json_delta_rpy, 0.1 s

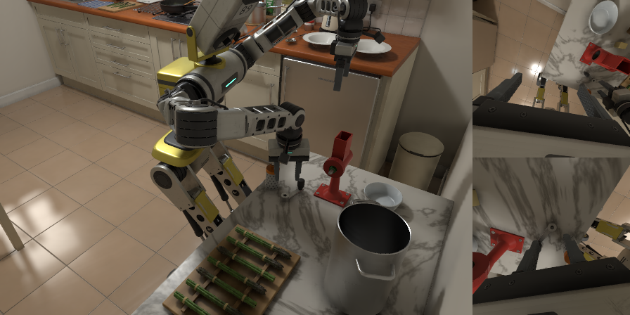R 373 -163 894, 1 7 -100, -92 -39 -4, 48. L 444 106 1104, 0 0 -100, 0 -100 0, 110. Base. Camera 586 -954 1539, -35 73 -58, 91 42 -1

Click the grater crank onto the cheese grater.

{"right": {"position": {"x": 0.3, "y": 0.1, "z": -1.5}, "rotation": {"roll": -0.8, "pitch": 0.2, "yaw": 1.7}}}
